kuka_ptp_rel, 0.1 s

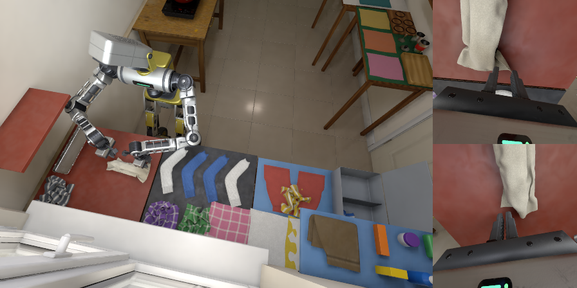R joints 65 32 -67 99 68 -101 -29, 457 -127 835, 4 0 -100, 100 -2 4, 6. L joints 63 23 -67 93 66 -102 -31, 453 81 820, 0 0 -100, -100 6 0, 26. Torso joints 339. Base. Camera 781 557 1980, -43 -9 -90, -24 97 2

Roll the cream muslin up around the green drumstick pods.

R: PTP_REL {A1 -0.58, A2 -0.15, A3 -0.78, A4 0.71, A5 -1.70, A6 1.34, A7 -0.66}
R: GRIP(0.2)
L: PTP_REL {A1 -0.33, A2 0.05, A3 -0.17, A4 0.02, A5 -0.28, A6 0.33, A7 -0.02}
